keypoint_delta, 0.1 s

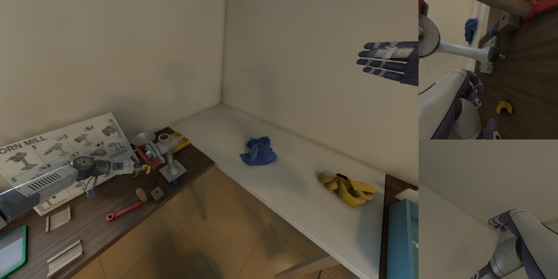R 356 48 358, -79 2 62, 62 4 79, 96, tips 15 -12 123, 21 106 124, 4 106 125, -13 107 122, -28 104 102. L -377 589 452, 8 82 57, -98 15 -9, 30, tips 15 -16 107, 16 -78 108, 6 -43 74, -10 -40 66, -21 -39 60. Head -2 40. Camera 620, 0 64 77, 100 0 0

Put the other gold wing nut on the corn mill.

R500500500500500500500500500 L498494507506514478494509489t500500500i501500500m500500500r500500499l500500500
